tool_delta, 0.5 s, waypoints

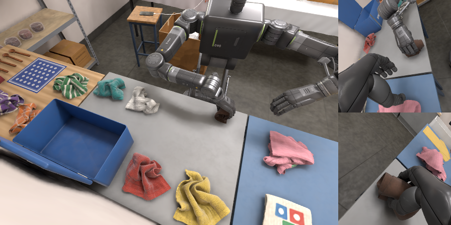R 286 709 465, 0 100 0, 98 0 -20, 19, tips 16 33 123, 20 67 124, 4 68 125, -12 65 122, -28 67 109. L 474 548 380, 0 100 0, 100 0 1, 55, tips 14 -12 125, 21 -82 125, 4 -82 126, -13 -82 122, -28 -85 109. Base. Camera 1514, 0 84 54, 100 0 0

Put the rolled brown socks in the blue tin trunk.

R497499478500500501503t500497501i501500501m500499500r500498500l500497500 L500500500500500500501t500500500i500500500m500500500r500499500l500500500 B500500500
